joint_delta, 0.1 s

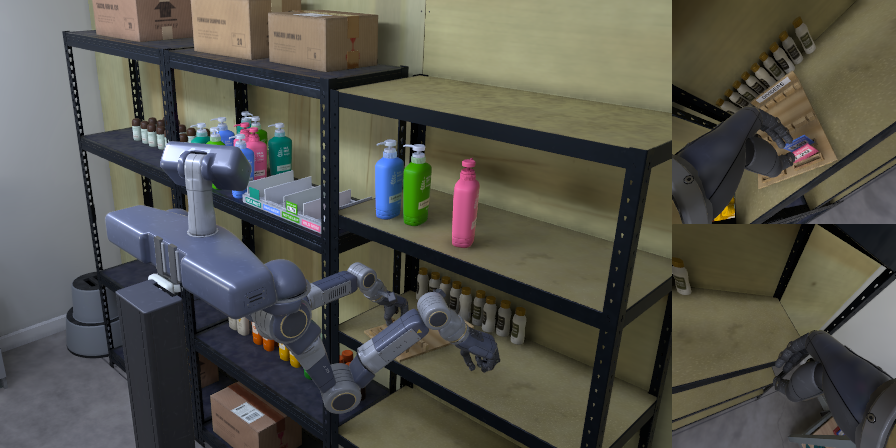R joints 8 35 23 98 -9 -87 9, 542 -412 191, 20 11 -97, 74 -67 8, 12, tips 15 33 124, 24 60 125, 6 60 125, -10 40 66, -21 39 60. L joints -46 57 54 52 -43 -53 0, 665 -28 90, 6 -1 -100, -99 11 -6, 13, tips 15 -33 124, 24 -61 125, 6 -61 125, -10 -40 66, -21 -39 60. Torso joints 832. Base. Camera -700 -1223 1139, 63 68 -37, 73 -68 0

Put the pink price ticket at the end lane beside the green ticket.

R500499500500500500500501t500500500i500500500m500500500r500500499l499500500 L507501499485498506506501t500500500i500500500m500500500r500500500l500500500 B500500500
